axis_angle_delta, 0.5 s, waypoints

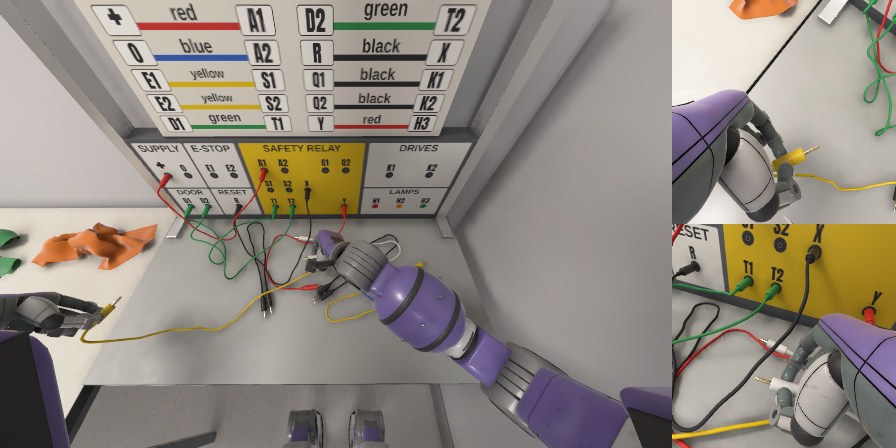R 422 58 850, 1 44 -90, 100 4 3, 1, tips 18 35 106, 19 57 108, 6 46 62, -10 44 55. L 243 394 960, -3 -73 -68, -44 -60 67, 1, tips 20 -35 106, 19 -57 108, 6 -46 63, -10 -43 56. Base. Head 0 52. Camera 136 0 1363, 62 0 -79, 0 -100 0

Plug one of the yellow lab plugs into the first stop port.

right position: 4.0 1.0 -1.6; rotation: 0.01 -0.84 -0.54 7.3; gripper: 0.0; thumb: 0.1 1.0 -0.5; index: 0.2 -1.1 -0.6; middle: 0.0 -0.1 0.1; ring: 0.0 0.0 0.0
left position: 0.0 0.1 0.0; gripper: 0.0; thumb: 0.1 -0.9 -0.4; index: 0.1 0.8 -0.5; middle: 0.0 0.1 0.0; ring: 0.0 0.0 0.0
base: 0.0 0.0 0.0
